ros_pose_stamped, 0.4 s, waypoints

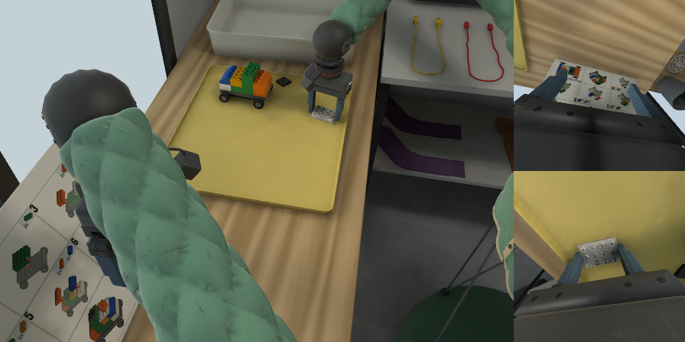R 569 -314 18, 0 0 -100, 95 -30 0, 63. L 774 321 288, 0 0 -100, 0 100 0, 110. Camera 539 631 780, 15 -67 -73, -98 -20 -3
right_pose: {position: {x: 0.5688, y: -0.3144, z: 0.0175}, orientation: {x: -0.806, y: -0.591, z: 0.001, w: 0.001}}
right_gripper: {position: 0.0627}
left_pose: {position: {x: 0.7744, y: 0.3211, z: 0.2879}, orientation: {x: 0.000, y: -1.000, z: -0.001, w: 0.001}}
left_gripper: {position: 0.1100}

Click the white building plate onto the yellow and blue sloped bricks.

right_pose: {position: {x: 0.5774, y: -0.3165, z: 0.0427}, orientation: {x: -0.807, y: -0.591, z: 0.001, w: -0.001}}
right_gripper: {position: 0.0503}
left_pose: {position: {x: 0.7744, y: 0.3216, z: 0.2877}, orientation: {x: 0.000, y: -1.000, z: -0.001, w: 0.001}}
